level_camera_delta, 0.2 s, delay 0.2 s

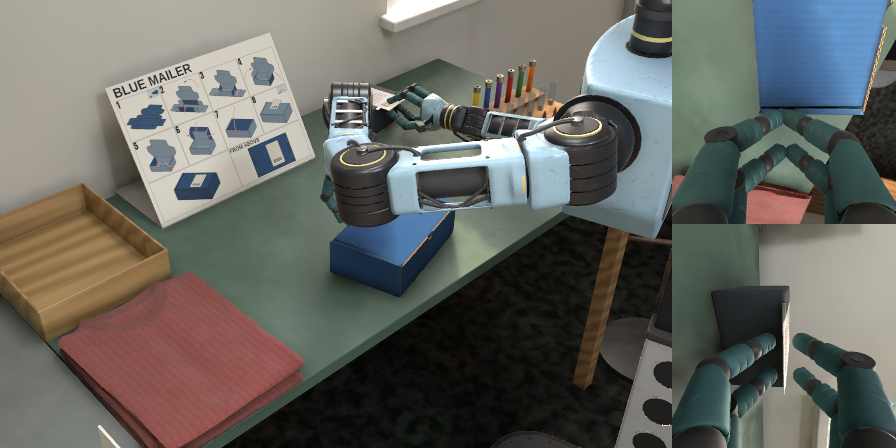R 148 932 1814, -81 7 58, -6 -100 4, 14, tips 19 -15 131, 19 15 131, -19 17 131, -19 -15 131. L 25 860 1249, 0 100 0, 86 0 -51, 0, tips 18 6 131, 19 -7 131, -19 -5 130, -19 9 130. Base. Camera 1807, 0 58 82, 100 0 0

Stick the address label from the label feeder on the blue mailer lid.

R500500500500500500486t500508500i500492500m500494500r500509500 L500500500500500500501t500498499i500504498m500501499r500499500
